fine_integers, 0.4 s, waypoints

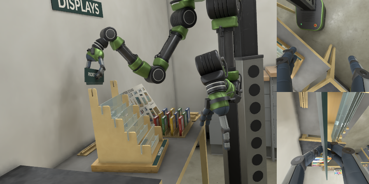R 641 -28 412, 14 46 -88, -95 31 1, 0, tips 0 -6 145, 12 9 146, -12 10 146. L 281 463 206, 0 -26 -97, 0 97 -26, 126, tips 0 75 145, 12 -74 147, -12 -74 147. Base. Camera 665 1210 504, -18 -97 -16, -97 20 -11
64104,-2820,41165,-15929,21938,4250,0,0,-640,14492,1152,911,14628,-1151,950,14612,28123,46255,20604,-83,31126,-4124,12610,0,7516,14544,1151,-7408,14653,-1151,-7408,14653,0,0,0

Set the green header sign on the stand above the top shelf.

60763,1097,44195,-14639,23983,4322,16,0,870,13723,1151,-223,14133,-1151,-200,14114,28137,46339,20556,-82,31123,-4137,12610,0,7519,14542,1151,-7410,14652,-1151,-7410,14652,1,-1,0
